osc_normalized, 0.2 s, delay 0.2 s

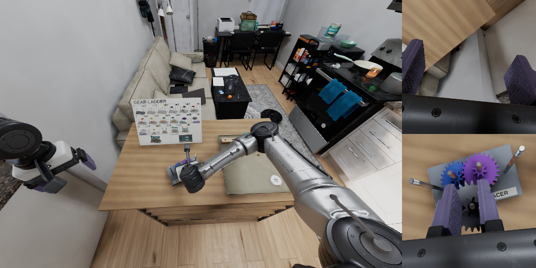R 497 -186 156, 67 -24 -71, -34 -94 0, 21. L 585 137 376, 0 0 -100, 0 100 0, 94. Base. Head -40 50. Camera 219 -49 750, 49 -41 -77, -64 -77 0

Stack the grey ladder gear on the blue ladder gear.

[0.005, 0.010, -0.001, 0.000, 0.000, 0.000, 0.99, 0.000, 0.000, 0.000, 0.000, 0.000, 0.000, -1.00, 0.000, 0.000, 0.000, 0.000, 0.000]
